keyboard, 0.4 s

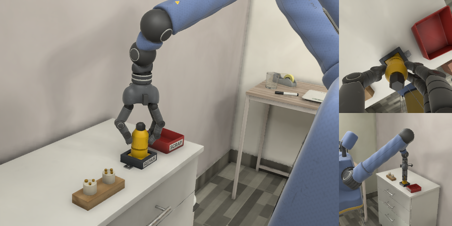R -63 471 1061, 0 100 1, 93 0 36, 41, tips 0 -32 176, 15 31 178, -15 33 178. Base. Camera 553, 2 34 94, 100 -7 0

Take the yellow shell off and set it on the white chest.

> r1 s1 q43 l1 x14
